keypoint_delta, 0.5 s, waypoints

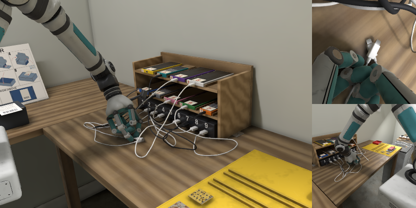R -112 450 926, 36 81 -46, -76 -3 -65, 13, tips 0 -13 142, -21 7 90, 10 13 146, 14 3 115, 9 -8 116. Base. Camera 459, -2 34 94, 100 7 0

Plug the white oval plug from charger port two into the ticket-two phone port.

R500496500514501512487500488t500478501i501500503m502503501r497485486l506513484 B500500500
